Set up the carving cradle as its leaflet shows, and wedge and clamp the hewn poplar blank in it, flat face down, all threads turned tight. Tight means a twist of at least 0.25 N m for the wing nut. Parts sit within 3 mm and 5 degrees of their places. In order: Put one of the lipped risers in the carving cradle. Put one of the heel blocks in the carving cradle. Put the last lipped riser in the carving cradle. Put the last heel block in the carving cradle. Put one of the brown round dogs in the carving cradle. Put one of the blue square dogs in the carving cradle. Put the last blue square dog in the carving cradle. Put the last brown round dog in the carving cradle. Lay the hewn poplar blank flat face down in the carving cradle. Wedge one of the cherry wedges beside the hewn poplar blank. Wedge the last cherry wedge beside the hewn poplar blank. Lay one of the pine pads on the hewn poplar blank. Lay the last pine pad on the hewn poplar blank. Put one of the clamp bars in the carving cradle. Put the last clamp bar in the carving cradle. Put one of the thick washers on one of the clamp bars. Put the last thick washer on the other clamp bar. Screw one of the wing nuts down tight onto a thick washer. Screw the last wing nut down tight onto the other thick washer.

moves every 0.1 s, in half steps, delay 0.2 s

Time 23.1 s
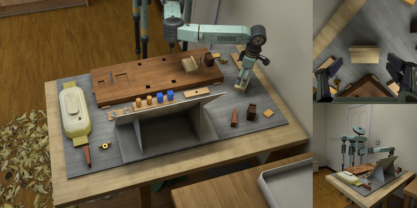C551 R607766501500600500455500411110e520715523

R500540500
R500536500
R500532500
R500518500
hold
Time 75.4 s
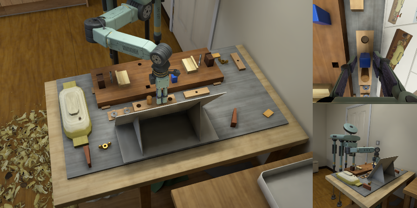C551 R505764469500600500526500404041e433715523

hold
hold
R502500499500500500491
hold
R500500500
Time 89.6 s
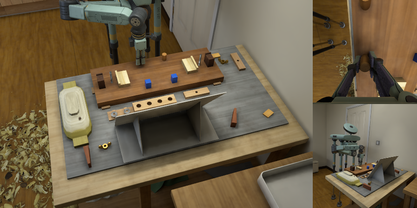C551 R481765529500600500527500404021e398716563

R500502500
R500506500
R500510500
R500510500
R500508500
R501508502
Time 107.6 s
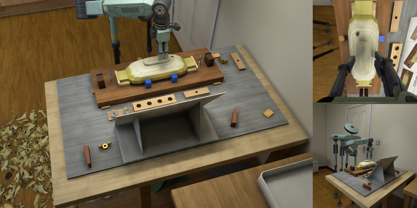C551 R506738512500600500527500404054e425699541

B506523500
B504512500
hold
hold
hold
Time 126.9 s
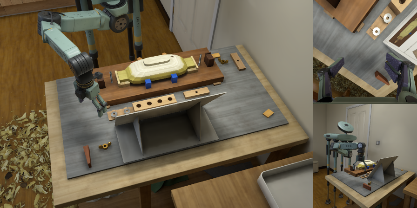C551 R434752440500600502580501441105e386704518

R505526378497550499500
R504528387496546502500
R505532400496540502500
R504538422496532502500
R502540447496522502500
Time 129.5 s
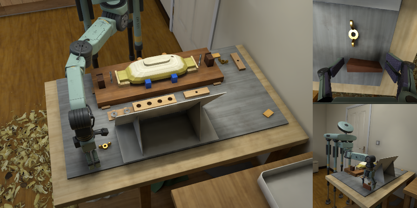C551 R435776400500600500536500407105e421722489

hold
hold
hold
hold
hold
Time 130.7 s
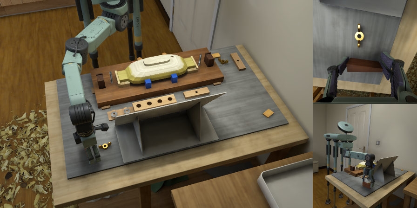C551 R435773404499600499544500410084e414718493

R511446608504446498500
R514448609504448498500
R524450607502454499500
R532452606502460499500
R541458602504468498500
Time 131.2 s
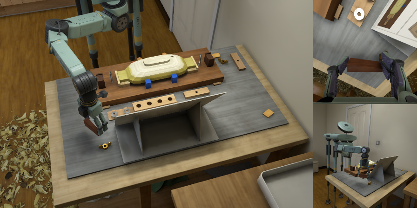C551 R437760430499600499579500438084e394706509

R547460602504474498500
R557464600504482498500e483500520
R562466595502486499500e491504508
R568470593
R572470593502496499500
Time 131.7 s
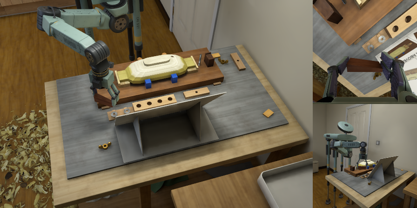C551 R448749457500600499592500462084e385700521

R574474593504496498500e514490492
R576476592504492498500e518504477
R574478593502488499500e524498475
R575478594502484499500e530482479
R573480595502480499500e536480478
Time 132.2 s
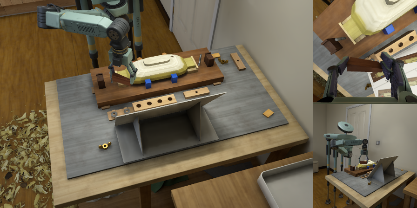C551 R466742480500600500595500468084e387698521

R572482593504476498500e545502457
R574484597502470499500e552504450
R572486598502468499500
R570490599502464499500e570496451
R570496599502462499500e585506440
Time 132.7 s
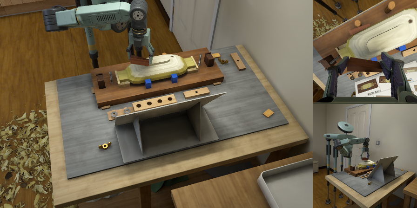C551 R485737505499600500599501487084e397695512

R564512590504464498500
R558528582504466498500e586512453
R547548565501472497500e577532452
R535562546501480497500e559536460
R520566526
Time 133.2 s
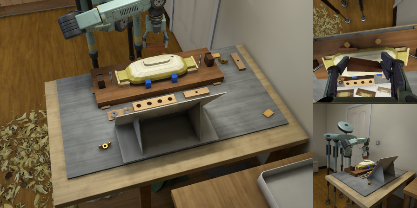C551 R501739529499600500598501518084e418694500

R510558513502496499500
R504538505
R500518500
R500506500
hold
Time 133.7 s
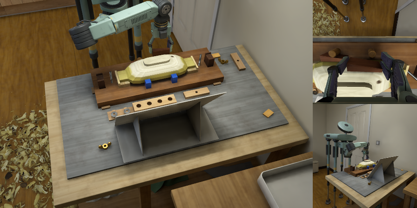C551 R506753535499600501596500527084e427701494

hold
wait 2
R497504499
R497510499497500499500
R497514499
R500518500
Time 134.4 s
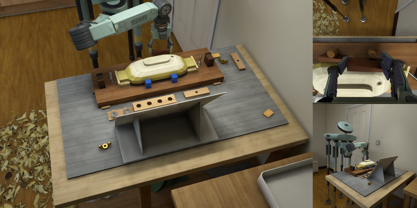C551 R506754535500600501596500527084e426701494

R500524500
R500528500
R500530500
R500532500
R507526501
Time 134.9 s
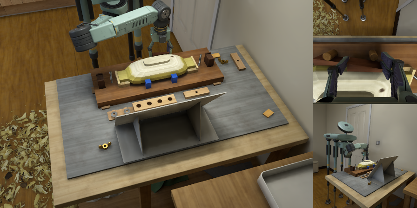C551 R506760535500600499596500527084e426703493

R515520505
R524510505
R524504505
R519502505
R514502503
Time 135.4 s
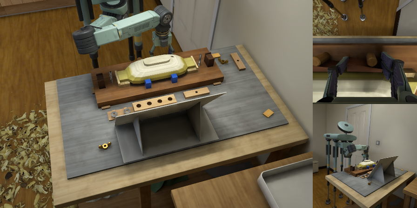C551 R509766536500600500596500527084e430704492

R509500501
hold
hold
hold
R500500500500500500510
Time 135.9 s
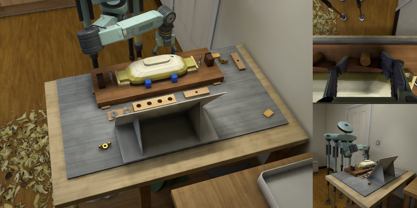C551 R512766537500600499596500527084e434704491

R500500500500500500509
hold
hold
hold
hold
R500490500
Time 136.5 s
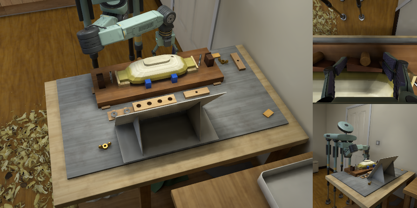C551 R512766537500600499596500527093e434704491

R500472500
R507460501
R517458504e526508494
R541466511500500500464e558512488
R571476520
R596484527501500502500
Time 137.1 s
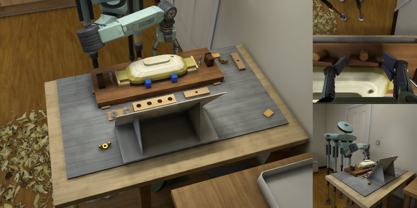C551 R513759537500600499596500527093e436703491

R606490529e626508501
R610496529e626520505
R613500530
R614500532
R612498533
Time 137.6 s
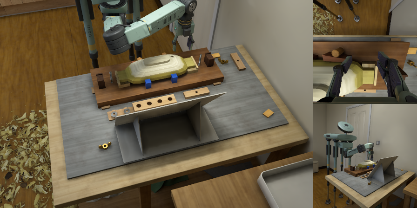C551 R537755543499600500596501527064e464704491

R614500532
R615504530
R608510528
R595520525
R578532521
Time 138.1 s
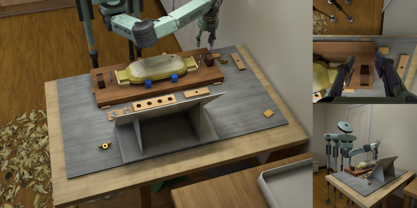C551 R566755551499600500596501527057e492703502

R554544514
R529542507
R512526502
R502512499501500497500
hold
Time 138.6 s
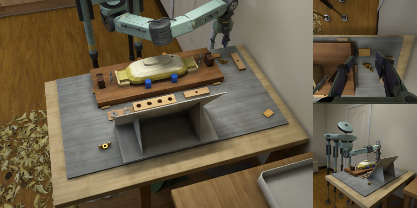C551 R583762556499600500596501527057e506708510

hold
hold
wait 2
R498516501
R498534501
R497548499
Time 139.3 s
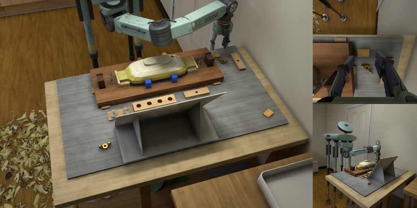C551 R584764556500600500596500527057e506709509

R499548498
R500544500
R500538500
R498524501
hold
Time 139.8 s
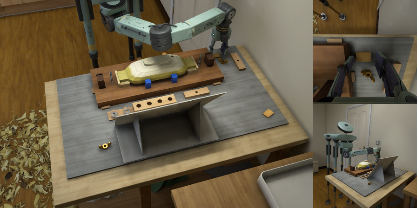C551 R583774556500600500596500527057e506714508

hold
R500500500500500500482
hold
hold
hold
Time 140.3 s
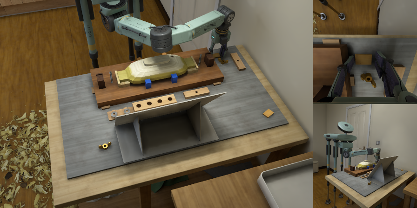C551 R583778556500600500596500527054e507715508

hold
hold
R500498500500500500493
R500498500500500500504
hold
hold
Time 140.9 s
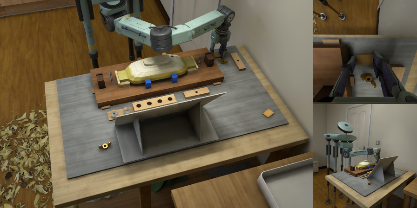C551 R583778556500600500596500527044e507715508

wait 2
R500482500
R500458500
R497426499
R495408498500502500500
R491402495498504501500
R484414494499506503500
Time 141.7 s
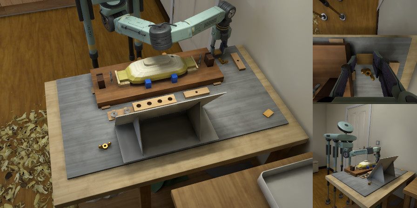C551 R583770556500600500596500527043e506712508

R475444491501510502500
R464472487500514500500
R446486475500518500500
R426488464501522502500
R407484455501526502500
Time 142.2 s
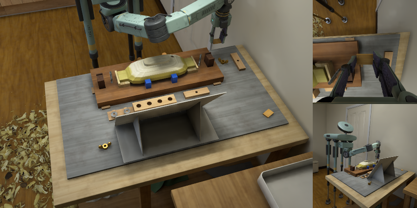C551 R579752554500600500598500521043e501702508

R398482450501528502500e405496451
R395478447501530502500e401512451
R397478446501528502500e400512460
R394476445499528503500
R395476447499528503500
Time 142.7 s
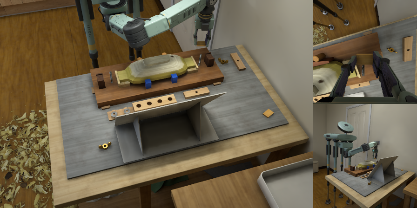C551 R555747543501600500600499497043e478701496

R397476446502528504500
R397478446502528504500
R392478444501530502500
R393480447501532502500e371492518
R392486446501536502500
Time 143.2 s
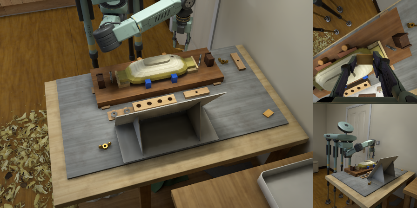C551 R528741529500600500596500472043e448701491

R392490450499540503500
R391498453499544503500
R391502453501546502500
R391508453501550502500e383520556
R387516454501556502500e380510577
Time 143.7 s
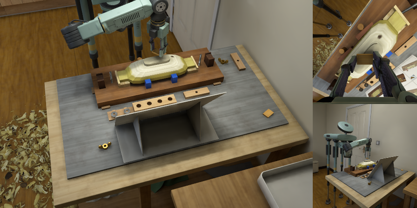C551 R500738516500600500582500442043e415702498

R391524457501556502500e389506586
R397530461501554502500e401494599
R412540468498546501500e422500587
R431550475498536501500e442518564
R455556482498524501500e463528535
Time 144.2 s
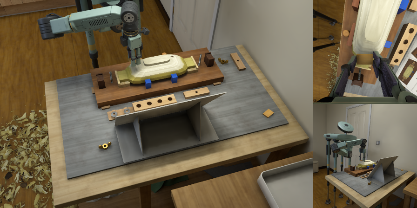C551 R472743504500600501546501411043e386705517

R474556489500514500500
R490538496
R497518499
hold
hold
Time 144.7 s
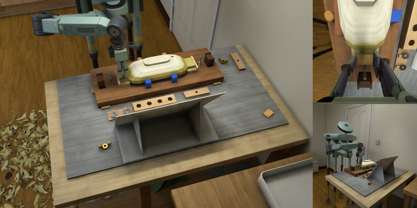C551 R461755500500600501527500404043e376711527

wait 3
R500502500
R500506500
R500508500
R500508500
R500508500
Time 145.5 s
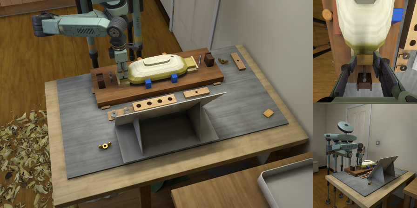C551 R461757500500600500527500404043e376712527

R500510500
hold
hold
R500502500501500502510
R500502500501500502508
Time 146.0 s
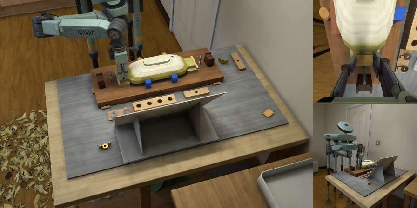C551 R461758500500600500527500404043e375713527

hold
hold
hold
R501488502
R501470502
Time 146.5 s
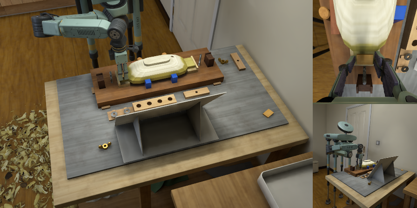C551 R460759500500600500527500404052e376713527

R500448500
R501436497
R502430499
R500432500
R500444500
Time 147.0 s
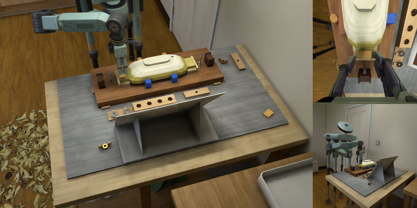C551 R461747500500600500527500404052e377708527

R500462500
R500482500
R500494500
hold
hold
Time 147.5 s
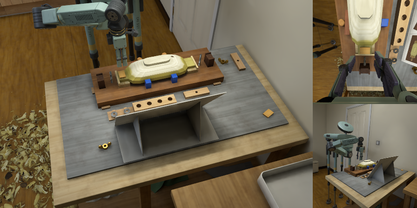C551 R461737500500600500527500404052e379703527

B500502500
B501508500
B502515500
B504523500
B505530500
B505536500
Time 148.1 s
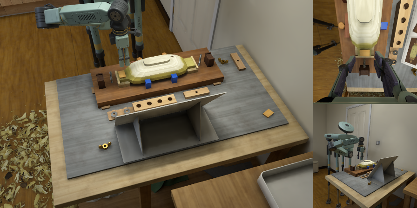C551 R465737501500600500527500404052e382703528

B505539500
B506541500
B506540500
B506538500
B505535500
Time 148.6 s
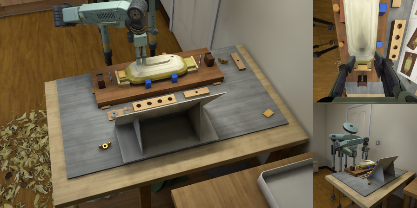C551 R482737503500600500527500404052e400703530

B505528500
B504522500
B502515500
hold
hold
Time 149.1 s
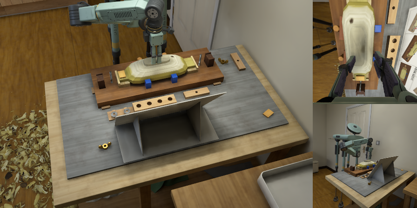C551 R500737505499600500527500404052e417703532

hold
hold
hold
hold
hold
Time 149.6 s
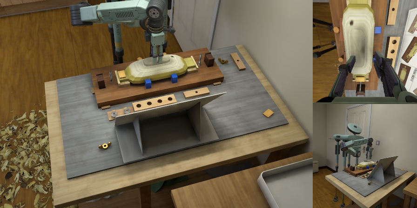C551 R500737506500600500527500404052e418703533

R519504494500504500500
R539508485501510497512
R568512476501516497500
R588516467500522496500
R604518463500526494500e571484433
R609520460499528492500e578504423
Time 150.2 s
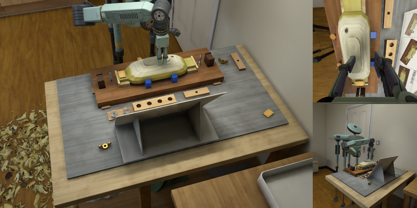C551 R508738503501600501521501402052e424700528

R613522459499530492500e587520418
R613522459500530494500e588524426
R614520461499528492500e590512440
R611520460497528493500e590516447
R611520460497528493500e593528448
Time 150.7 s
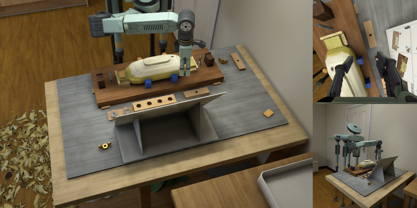C551 R536744492505600501496501400064e445700508

R615522458499528492500
R613522459497528493500
R611520460495530493500
R613522459494530492500
R615522458496528491500
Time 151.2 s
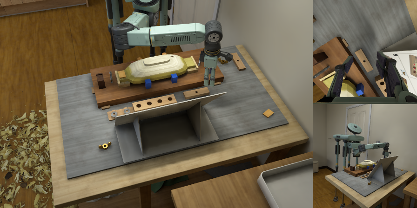C551 R562748483510600499474501403064e470704497

R613520459497528493500
R613520459495528493500
R610522458493528494500
R611522460495528493500
R613524459495530493500
